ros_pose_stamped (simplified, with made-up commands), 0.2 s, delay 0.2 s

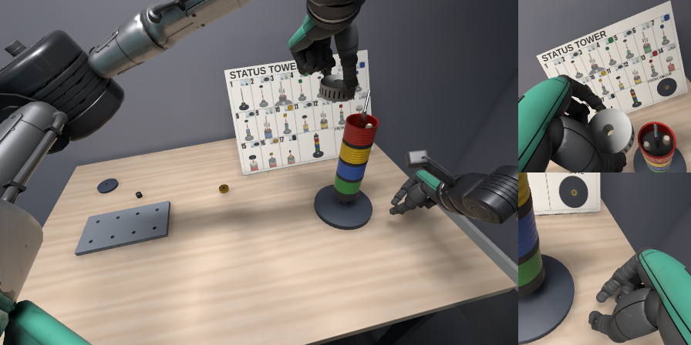R 593 -67 821, 3 38 -92, 100 -7 0, 6, tips 15 30 125, 16 57 126, 6 44 74, -10 40 66, -22 39 59. L 568 94 1090, 20 -23 -95, -76 -65 0, 35, tips 16 -13 125, 15 -81 125, 6 -45 64, -10 -42 57, -21 -41 52. Base. Head 25 33. Camera 158 37 1256, 66 35 -67, 41 -91 -7
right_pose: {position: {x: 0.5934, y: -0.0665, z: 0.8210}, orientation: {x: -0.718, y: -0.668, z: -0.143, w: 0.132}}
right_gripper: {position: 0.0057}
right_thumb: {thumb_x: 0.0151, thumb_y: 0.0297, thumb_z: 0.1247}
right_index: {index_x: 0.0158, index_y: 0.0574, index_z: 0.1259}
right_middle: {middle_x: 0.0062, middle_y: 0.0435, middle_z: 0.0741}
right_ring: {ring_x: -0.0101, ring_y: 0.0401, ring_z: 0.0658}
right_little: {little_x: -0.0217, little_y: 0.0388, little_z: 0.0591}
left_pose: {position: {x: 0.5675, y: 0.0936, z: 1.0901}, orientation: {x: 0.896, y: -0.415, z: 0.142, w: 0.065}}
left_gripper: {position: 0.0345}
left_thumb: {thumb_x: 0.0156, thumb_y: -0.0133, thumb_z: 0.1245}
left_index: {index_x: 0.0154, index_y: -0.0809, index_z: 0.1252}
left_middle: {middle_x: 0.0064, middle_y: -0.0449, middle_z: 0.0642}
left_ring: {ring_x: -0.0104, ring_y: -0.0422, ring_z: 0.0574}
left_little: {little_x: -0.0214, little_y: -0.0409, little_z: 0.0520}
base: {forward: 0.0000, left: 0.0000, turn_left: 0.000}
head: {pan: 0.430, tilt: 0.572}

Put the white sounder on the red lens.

right_pose: {position: {x: 0.5934, y: -0.0661, z: 0.8212}, orientation: {x: -0.718, y: -0.668, z: -0.143, w: 0.131}}
right_gripper: {position: 0.0000}
right_thumb: {thumb_x: 0.0151, thumb_y: 0.0392, thumb_z: 0.1237}
right_index: {index_x: 0.0168, index_y: 0.0514, index_z: 0.1259}
right_middle: {middle_x: 0.0061, middle_y: 0.0435, middle_z: 0.0737}
right_ring: {ring_x: -0.0101, ring_y: 0.0401, ring_z: 0.0659}
right_little: {little_x: -0.0213, little_y: 0.0389, little_z: 0.0589}
left_pose: {position: {x: 0.5657, y: 0.0823, z: 1.0973}, orientation: {x: 0.896, y: -0.416, z: 0.142, w: 0.066}}
left_gripper: {position: 0.0190}
left_thumb: {thumb_x: 0.0155, thumb_y: -0.0207, thumb_z: 0.1235}
left_index: {index_x: 0.0155, index_y: -0.0744, index_z: 0.1247}
left_middle: {middle_x: 0.0064, middle_y: -0.0444, middle_z: 0.0650}
left_ring: {ring_x: -0.0101, ring_y: -0.0417, ring_z: 0.0576}
left_little: {little_x: -0.0211, little_y: -0.0409, little_z: 0.0519}
